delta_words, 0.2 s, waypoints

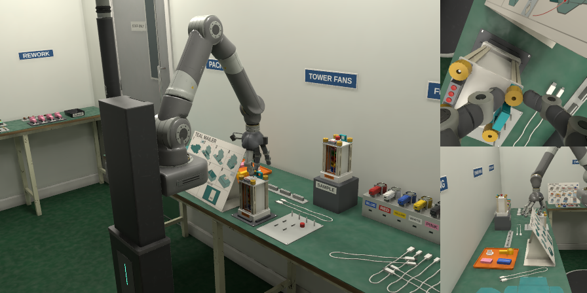R 117 683 1783, 0 100 0, 44 0 90, 21, tips 0 -23 175, 30 106 171, 0 21 178, -30 106 171. Base. Camera 881, -1 31 95, 100 4 0

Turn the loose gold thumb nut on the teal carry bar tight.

R right 0 cw 2 close 7t500503501i500519486m500496501r500519486 B500500500
